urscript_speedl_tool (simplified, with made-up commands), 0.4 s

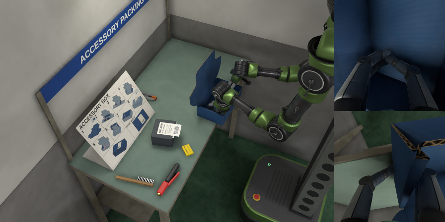R 296 1414 1365, -29 95 8, -52 -8 -85, 3, tips 0 4 141, 12 25 145, -12 25 147. L 184 1424 1204, -32 84 44, 68 53 -51, 0, tips 0 -1 143, 12 -5 148, -12 -8 145. Base. Camera 2259, -4 76 65, 100 5 0

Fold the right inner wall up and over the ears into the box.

right: speedl(in_tool([-0.001, -0.003, -0.004, -0.08, 0.03, -0.27]), a=5)
right: rq_move(255)
right: set_thumb([0.000, 0.000, 0.000])
right: set_index([0.000, 0.000, 0.000])
right: set_middle([0.000, 0.000, 0.000])
left: speedl(in_tool([0.000, 0.000, 0.000, 0.00, 0.00, 0.00]), a=5)
left: rq_move(255)
left: set_thumb([0.000, 0.000, 0.000])
left: set_index([0.000, 0.000, 0.000])
left: set_middle([0.000, 0.000, 0.000])
set_base([0.000, 0.000, 0.000])
